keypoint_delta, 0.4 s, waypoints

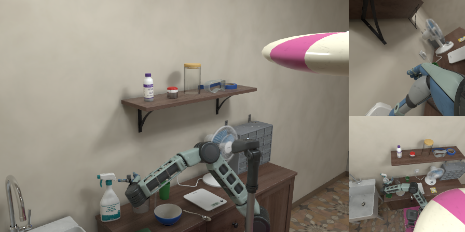R -245 748 1573, -74 10 67, 67 -2 74, 81, tips 13 -10 103, 18 89 104, 3 90 105, -11 90 102, -24 88 86. Camera 1799, 0 25 97, 100 0 0

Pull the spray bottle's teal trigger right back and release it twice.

R433537455511483528528484511i500500500
